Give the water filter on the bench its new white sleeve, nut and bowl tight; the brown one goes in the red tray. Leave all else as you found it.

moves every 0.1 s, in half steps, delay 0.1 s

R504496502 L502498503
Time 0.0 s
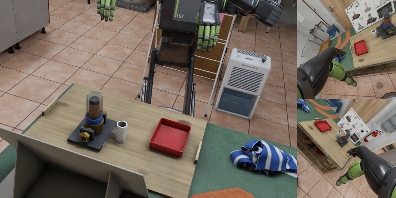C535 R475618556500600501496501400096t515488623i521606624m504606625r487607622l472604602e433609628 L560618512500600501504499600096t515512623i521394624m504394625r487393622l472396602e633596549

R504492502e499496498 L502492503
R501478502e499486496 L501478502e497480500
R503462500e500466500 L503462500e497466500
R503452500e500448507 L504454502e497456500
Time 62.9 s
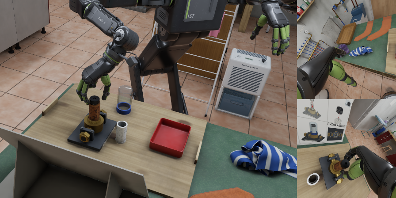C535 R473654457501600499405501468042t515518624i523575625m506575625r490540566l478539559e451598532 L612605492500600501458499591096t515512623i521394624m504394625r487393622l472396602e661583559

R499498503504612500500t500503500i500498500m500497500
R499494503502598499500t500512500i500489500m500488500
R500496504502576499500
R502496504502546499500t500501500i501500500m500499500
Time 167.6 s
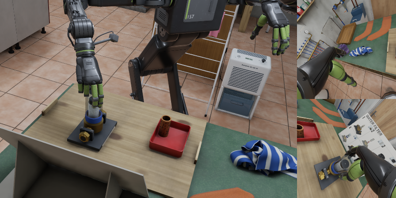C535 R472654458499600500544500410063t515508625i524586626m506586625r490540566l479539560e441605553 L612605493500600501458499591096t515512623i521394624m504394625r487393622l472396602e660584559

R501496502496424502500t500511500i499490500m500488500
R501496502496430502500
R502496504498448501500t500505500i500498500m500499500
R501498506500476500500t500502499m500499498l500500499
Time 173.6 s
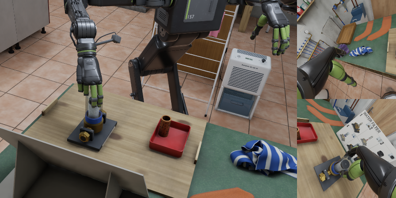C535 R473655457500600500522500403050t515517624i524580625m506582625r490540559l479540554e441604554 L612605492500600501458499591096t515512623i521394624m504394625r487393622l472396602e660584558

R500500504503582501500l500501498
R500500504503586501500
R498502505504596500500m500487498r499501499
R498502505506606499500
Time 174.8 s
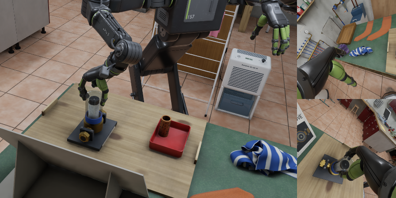C535 R473654457500600499413500549050t517514624i524578625m506579624r490543556l478542551e464597517 L612605492500600501458499591096t515512623i521394624m504394625r487393622l472396602e660584558

R501500506500544500500t500498500i500503500m500503500r500499500
Rt500497500i500505500m500505500
R502500504500480500500t499495500i500506500m500506500r500500503l500499503
R502500504500450500500t498496500m500503501r500499503
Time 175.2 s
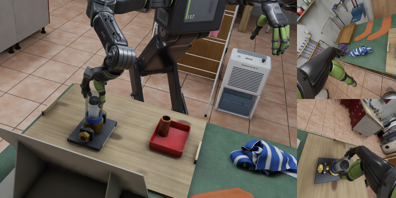C535 R473655457500600499427500569058t517510624i524583625m506583625r490542556l478542551e470596512 L612605493500600501458499591096t515512623i521394624m504394625r487393622l472396602e660584558

R502498504499424498500t498498500r500499507l501498506
R502496504497402499500t499500500i499500501e449496546
R502496504498392501500t499501500r500500504l500500503
R502496504498392501500r500500502l500500502
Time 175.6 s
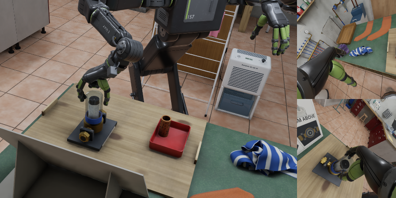C535 R473655457500600500401500512064t516507625i524586625m506585625r490540563l479539557e461595519 L612605493500600501458499591096t515512623i521394624m504394625r487393622l472396602e660584559

R502496504496392500500r500500502
R502496504496392500500
R500496504496392502500r500500501l501500501
R500496504496392502500
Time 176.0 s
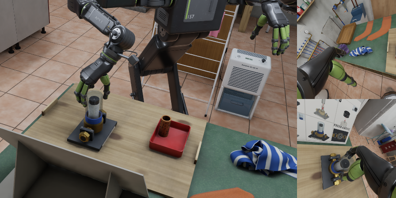C535 R473655457500600500424500435063t515508625i524585626m506585626r490540565l478539559e448599536 L612605493500600501458499591096t515512623i521394624m504394625r487393622l472396602e660584559

R500494504496400500500e472526573
R499492503496408500500
R500494500497414499500
R498496501497422499500
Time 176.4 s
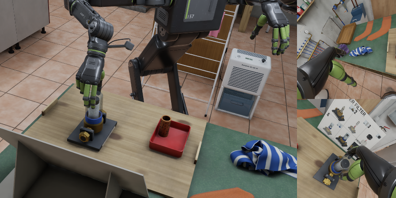C535 R472655458499600500489500401063t515508625i523586626m506585626r490540566l479539559e441604551 L612605493500600501458499591096t515512623i521394624m504394625r487393622l472396602e660584558

R496496502497424499500
R497496504498424501500
R499496503496424502500
R499496503496424502500t500502500m500497500
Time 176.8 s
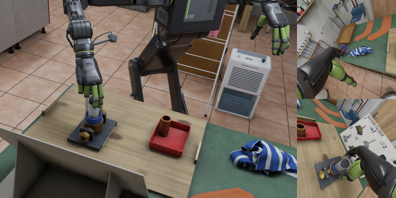C535 R472655458499600500546501411063t515508625i523586626m506585626r490540566l479539559e441604553 L612605493500600501458499591096t515512623i521394624m504394625r487393622l472396602e661584559

R501496502498426501500t500512500i500490500m500499500
R503496501498434501500
R502496504498454501500t500499500i500502500m500499500
Rt500503499i500501499m500495499r500500499l500500499
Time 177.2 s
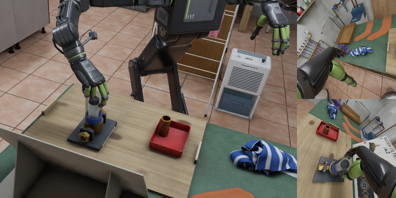C535 R472655457500600500585500447053t515515625i524582626m506585626r490540566l479539559e444602544 L612605492500600501458499591096t515512623i521394624m504394625r487393622l472396602e661584559

R500498504500496500500t501513498i499496499m500491498r500500497l500500497
Rt501520497i499491499m500489498
Rt501517497m500489498r500500497l501500497
Rt501520496i499487499m500484497r500500497
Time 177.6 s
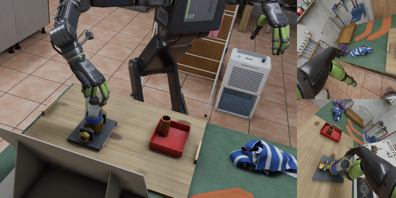C535 R472655458500600500587500450050t515518624i523582625m506583625r490540563l479539557e445601543 L612605493500600501458499591096t515512623i521394624m504394625r487393622l472396602e661584559

Rt501520496l501501498
Rt501521496r500500497l500500498
Rl500500498
R499498503r500501497l500500498
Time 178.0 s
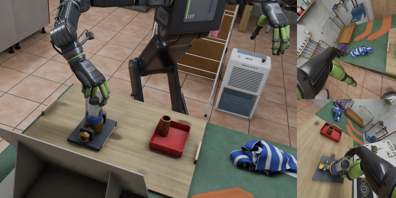C535 R472655458500600500587500450050t515517624i523581625m506582625r490540560l479540554e445601542 L612605493500600501458499591096t515512623i521394624m504394625r487393622l472396602e661584559

hold
hold
R501498502500522500500r500501499l500501499
R501498502500546500500
R502498504499564498500
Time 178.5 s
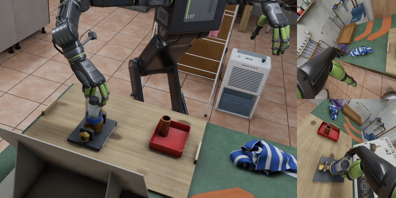C535 R472655457500600500581500441050t516517624i524581626m507582625r490542557l479541552e444602544 L612605493500600501458499591096t515512623i521394624m504394625r487393622l472396602e660584558

R500498504501574497500i499490499r499501499l500501499e485518544
R499498503501578497500
R501498502501578497500
R502498504502576499500
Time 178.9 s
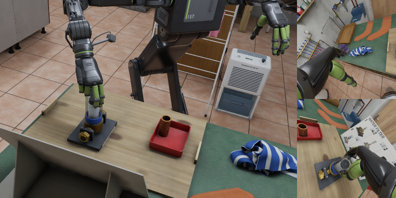C535 R472655457500600500537500407050t516517624i524581626m507582625r490543556l478542551e441605553 L612605493500600501458499591096t515512623i521394624m504394625r487393622l472396602e660584558

R502500504504576498500
R502500504504580498500
R502502504504584498500
R501504502504594500500
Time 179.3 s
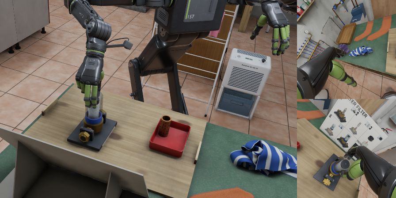C535 R473655457500600499477500403050t516517624i524581626m507582625r489543556l478542551e441603552 L612605493500600501458499591096t515512623i521394624m504394625r487393622l472396602e660584558

R499504503504604500500
R499504503504610500500
R499506503506614499500e556482407
R499506503505614497500
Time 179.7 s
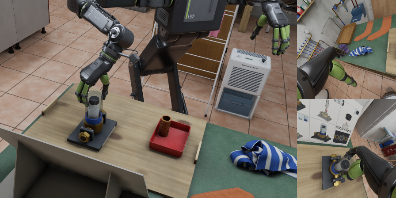C535 R473655457500600498415499448050t516516625i524580625m507581625r489543556l478542551e447600537 L612605493500600501458499591096t515512623i521394624m504394625r487393622l472396602e660584558

R498504505505612497500e566482418 Le497500499
R498504505505612497500t500523495m499488498
R500504504505612497500t500521496i499493499m499489499
R501504506504598498500t500510499i500497500m500496500
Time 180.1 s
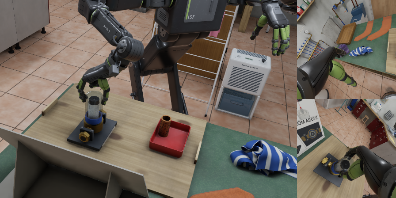C535 R473655456500600498404500529050t515515625i524579625m506580624r489543556l478542551e461596520 L612605493500600501458499591096t515512623i521394624m504394625r487393622l472396602e660584558

R503504505504576498500t501500500i500501500m501501500e546500465
R503502505501546497500t500498500i500503500m501503500
Rt500497500i500505500m500505500
R503500505501484497500t500494500i500506500m500506500r500498502l500499501
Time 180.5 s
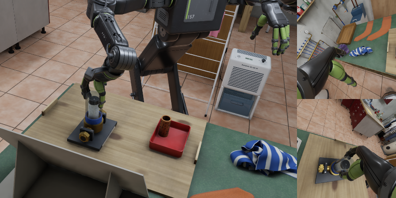C535 R473655457499600499429500570055t515512625i524581625m507582625r489543556l478542551e470597512 L612605492500600501458499591096t515512623i521394624m504394625r487393622l472396602e660583558

R502498504501454497500i500503500m500502500r500498506l501498505
R502496504500428500500t500498500r500500505l500499504e468492526
R502496504498406501500r500500503l500499503
R502496504497394499500r500500502l500500502
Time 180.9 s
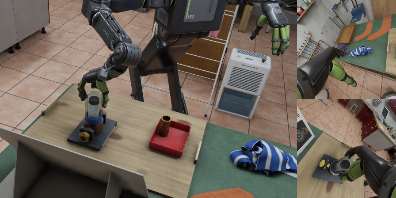C535 R473655457500600500406500535063t515508625i524585625m507585625r490541561l478540555e465596516 L612605493500600501458499591096t515512623i521394624m504394625r487393622l472396602e660583559

R502498504497392499500r500500502
R502498504498392501500r500500502l501500502
R502496504496392502500r500500502
R502494504496394500500r500500502l500500502
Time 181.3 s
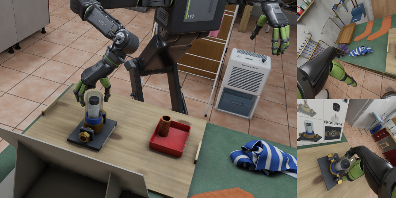C535 R473656457500600500411500455063t515508625i524585625m507585625r490541564l478540557e452598530 L612605493500600501458499591096t515512623i521394624m504394625r487393622l472396602e660583559

R503494505497392499500l500500502
R502494504496398500500r500499501e469524574
R499496503496408500500r500499501
R499494503496414500500l501499500
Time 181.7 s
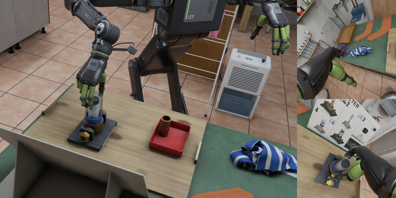C535 R473656457499600500470500405063t515508625i524585625m507585625r490540565l478540559e442603548 L612605493500600501458499591096t515512623i521394624m504394625r487393622l472396602e660584559

R498494501497418499500
R498496501497422499500
R498496501497426499500m499500501
R496496502498426501500
